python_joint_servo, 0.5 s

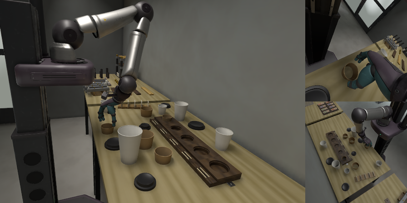R joints -8 69 -26 129 -101 -54 -33, 217 3 59, 0 0 -100, -49 87 0, 74, tips 15 2 124, 24 91 125, 6 91 125, -10 40 66, -21 39 60. Torso joints 875. Base. Camera 68 -852 448, 39 87 -30, 92 -39 7
arm.servo_j([-0.134, 1.210, -0.447, 2.245, -1.766, -0.944, -0.572])
arm.gripper.move(0.074)
arm.move_thumb(0.015, 0.002, 0.124)
arm.move_index(0.024, 0.091, 0.125)
arm.move_middle(0.006, 0.091, 0.125)
arm.move_ring(-0.010, 0.040, 0.066)
arm.move_little(-0.021, 0.039, 0.060)
torso.move(0.875)
base.move(0.000, 0.000, 0.000)

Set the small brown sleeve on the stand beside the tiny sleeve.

arm.servo_j([-0.130, 1.222, -0.443, 2.237, -1.760, -0.941, -0.574])
arm.move_thumb(0.015, 0.002, 0.125)
arm.move_middle(0.006, 0.092, 0.125)
arm.move_little(-0.021, 0.040, 0.059)
